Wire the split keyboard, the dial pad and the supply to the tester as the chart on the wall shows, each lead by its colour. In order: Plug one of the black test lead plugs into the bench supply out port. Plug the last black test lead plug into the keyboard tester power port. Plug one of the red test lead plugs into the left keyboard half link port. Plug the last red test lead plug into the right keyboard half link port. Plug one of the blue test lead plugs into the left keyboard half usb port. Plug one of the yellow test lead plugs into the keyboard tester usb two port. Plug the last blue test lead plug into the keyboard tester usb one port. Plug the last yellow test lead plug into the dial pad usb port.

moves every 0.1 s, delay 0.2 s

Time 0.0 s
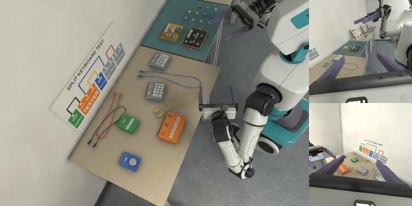C560 R546703455409520465465505594128e628752516 L540732393508528596600498492128e560781311

hold
B500500502
B500500508
B500500516
B500500524
B500500532
L500500499 B500500539
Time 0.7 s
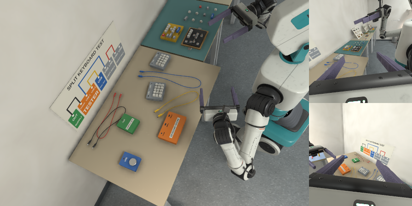C560 R544703453409520463463505593128e625752515 L540732391506528596600498494128e563781310

R500500499 B500500546
B500500552
B500500558
B500500563
B500500568
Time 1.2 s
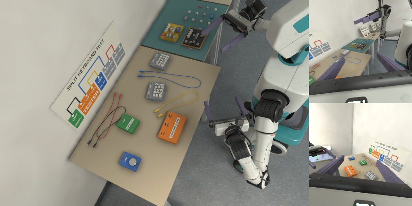C560 R537704438416520449449505586128e607752513 L542732376491528595599498510128e578781300

R500500499 B500500573
B500500576
B500500579
B500500580
B500500582
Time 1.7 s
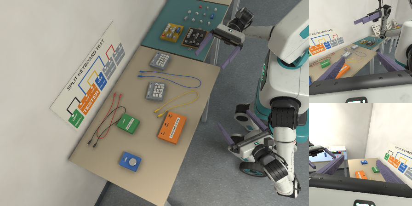C560 R530704408435520427426505567128e578752502 L553732351463528589592498539128e606781289

B500500582
B500500582
B500500580
B500500578
B500500576
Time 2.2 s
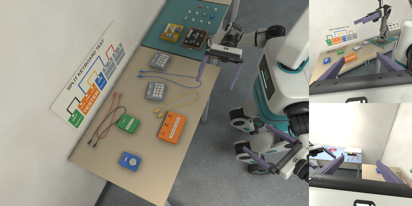C560 R532704379458520411410505544128e550752480 L570732330440528575577498563128e642781286

B500500573
B500500568
B500500563
B500500558
R499500500 B500500552
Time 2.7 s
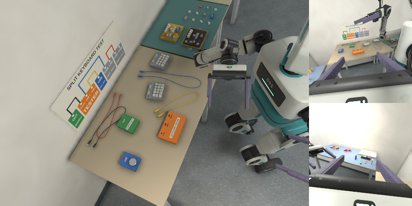C560 R542704351485520403402505517128e530752453 L592732315421528555557498582128e674781293

B500500545
B500500538
R500500501 B500500531
B500500524
B500500516
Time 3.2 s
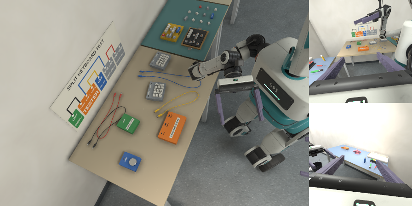C560 R554704334504520402400505497128e522752433 L610732309412528538539498592128e693781303

R499500501 L499500500 B500500508
B504500502
B513500500
B525500500
B537500500
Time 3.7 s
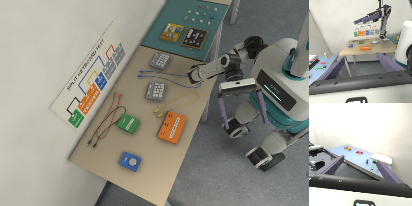C560 R556703331508520402400505492128e520752427 L613732308410528534535498594128e698781306

B548500500
B556500500
B560500499
B563500499
B563500500
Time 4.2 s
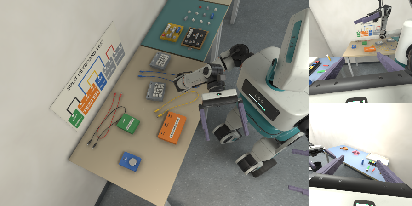C560 R534704319508520402400505493128e501752416 L592732296410528534535498594128e679781295

B560500500
B555500500
B547500500
B537500500
B526500500
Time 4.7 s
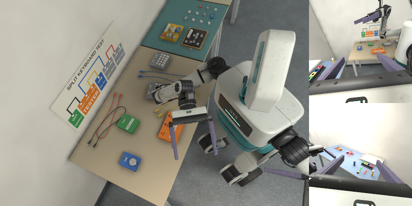C560 R505704303508520402400505493128e472752400 L563732280411528534535498594128e650781279

B514500500
B503500498
B499500493
B499500485
B500500477
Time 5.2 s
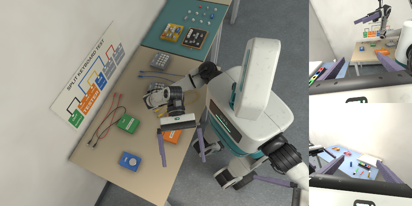C560 R496704298508520402400506493128e461752394 L554732275411528535536498593128e639781272

R499500500 B500500469
L500500501 B501500462
B501500456
L499500500 B500500450
R500500501 B500500443
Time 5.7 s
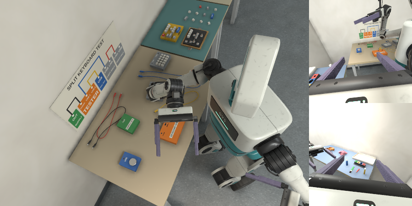C560 R490703308497520402400505504128e465752405 L544732278415528545546498589128e630781267

B500500437
L499500500 B500500433
B500500429
R500500500 B500500425
B500500422
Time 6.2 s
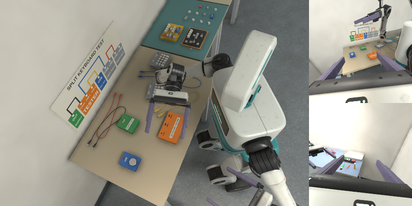C560 R478703329474520405404505527128e476752429 L524732288428528563565498576128e606781257

L500500501 B500500420
B500500418
B500500418
B500500418
B500500419
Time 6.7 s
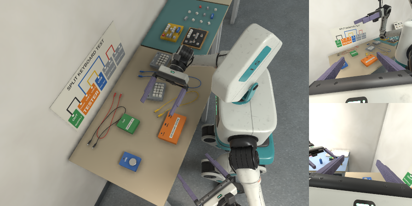C560 R471704360447520418417505555128e499752455 L503732307450528582585498552128e572781252

B500500420
B500500423
B500500426
B500500429
B500500434
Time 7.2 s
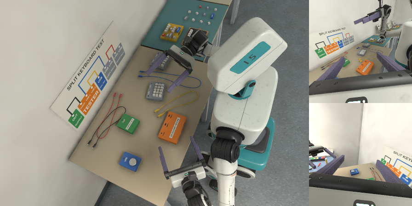C560 R474704391425520437437505577128e529752474 L488732331477528593597498524128e537781258

B500500439
L500500499 B500500445
B500500450
B500500457
B500500464
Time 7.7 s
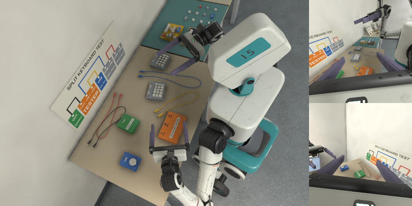C560 R481704412413520455455505589128e557752481 L482732350498528596600498503128e512781271

B500500472
R500500499 L500500499 B500500479
B500500487
R499500499 B501500494
B507500499
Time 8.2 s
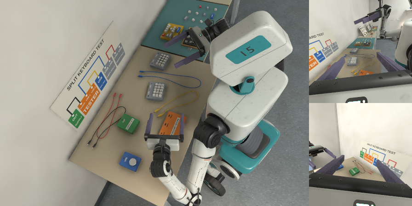C560 R488704424408520467468505594128e572752483 L481732363511528595599498490128e500781280

B516500500
B521500500
B515500500
hold
hold
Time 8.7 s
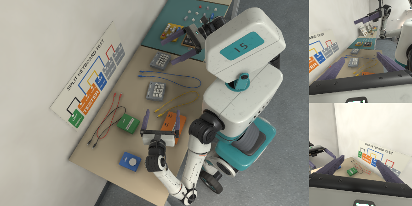C560 R483704429408520468468506595128e569752487 L476732368511528595599498489128e495781285

hold
hold
hold
hold
L488505503492497497460
L474511506483492494460
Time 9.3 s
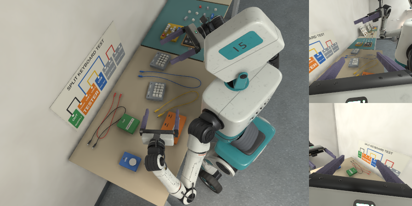C560 R484704429408520468468505595128e568752488 L476732368511528595599498489128e494781285

L462517507475486492460
L452521506470481491500
L445523505469477491460
L442524504471473492460
L439525502473470495460
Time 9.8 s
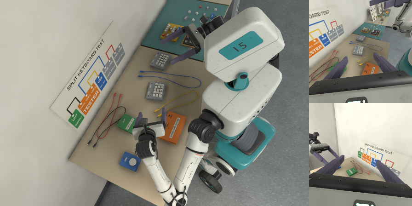C560 R484703429408520468468505595128e568752488 L460739370500559581598485511092e481760277

L437525501475467497480
L436525500479465500500
L437525498482464502500
L437525495485462505500
L437526494488461508500e480469532
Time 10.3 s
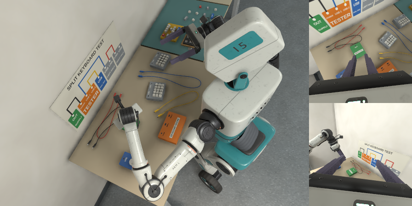C560 R483704429407520468468505595128e568752488 L427752372475590536574494567033e461731286

L439527493492461510500e484470531
L440527490496461513500e486474533
L444531488500462515500e488479533
L449533486503463516500e490483532
L457539482507465516500e492488529
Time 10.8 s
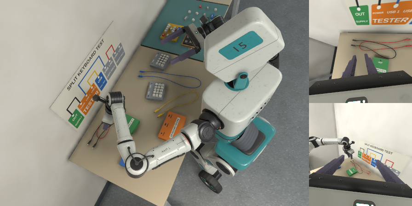C560 R484703429407520468468505595128e568752488 L394767368454588490510516598033e450714304

L466543480509469516500e494493524
L477538482507480511500e495498518
L487530488504492505500e497499511
L494520493e499500504
L497512496
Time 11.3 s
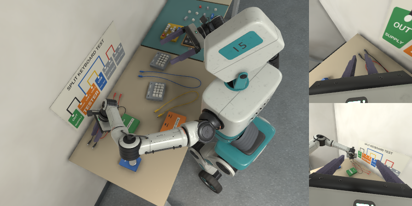C560 R483704429408520468468505595128e568752488 L373787359445577468452502588033e445709319

L498506498
L499503500
L500501500
hold
L500500500
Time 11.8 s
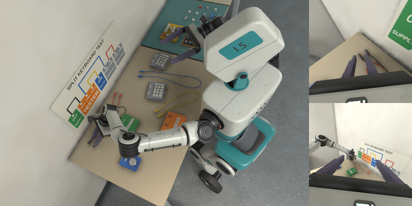C560 R483704429408520468468505595128e568752488 L371794357444577469451500587033e444709321

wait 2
L498504499
L496508498
L495511497500501500500e499500505
L494513497e499498507
L494511497e499500505
L496509498e499502503
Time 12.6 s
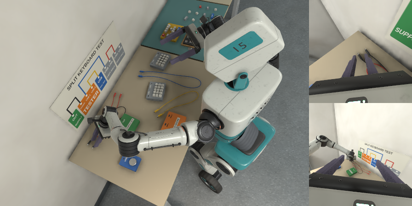C560 R483704429408520468468505595128e568752488 L369798356444577469452500588033e444710322

L497507499e499503502
L498505499e499502502
hold
hold
L500500500500501500467
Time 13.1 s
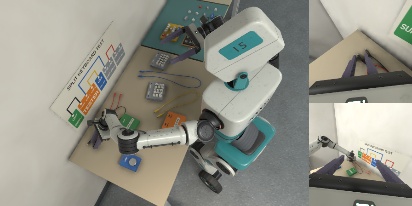C560 R483703429408520468468505595128e568752488 L367802355444577469452500588033e443710325

hold
L500500500500500500500
hold
hold
hold
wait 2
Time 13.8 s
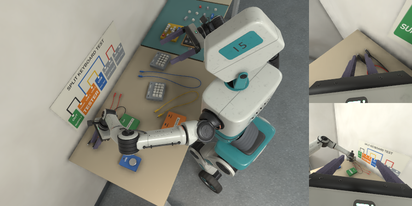C560 R483704429408520468468505595128e568752488 L367802355444577470452500588033e443710324

hold
hold
L499484498502500501500
L497467497507501503500
L495460496517501506500
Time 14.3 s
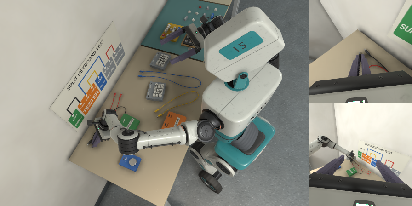C560 R484704429408520468468505595128e568752488 L367802355443577470452500588008e443710324

L493461495527501508500
L495467498531502508500
L500475503531501507500
L503478506532499506500e530584464
L507480507535497502500e530577480
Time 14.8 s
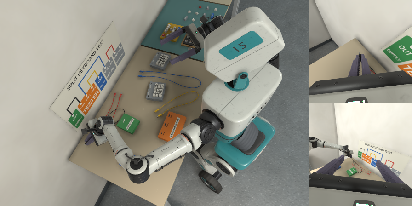C560 R484703429408520467468505595128e568752488 L365782353435576499456463582008e454720295

L513482507537496497500e529563490
L519485513538496492500e525550497
L523489518536495487500e520538501
L528494521533494481500e513528505
L532497524530494476500e509521506
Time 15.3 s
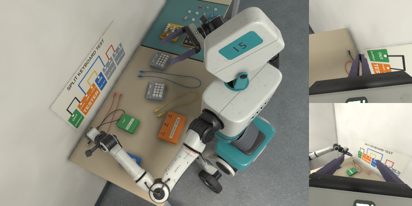C560 R484703429408520468468505595128e568752488 L371772359433561542452421539008e469757285

L534501527526493472500
L536506529522493469500
L538511530518493466500
L539516531514493464500
L540523531510493464500
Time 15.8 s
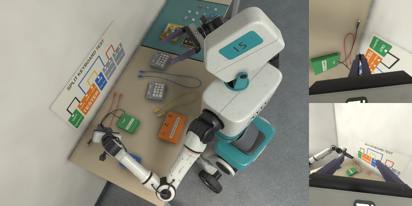C560 R483703429408520468468505595128e568752488 L386771371450557565421439493008e473768288

L536529529507494468500
L525529521504496481500
L513526512
L506518505
L502511501
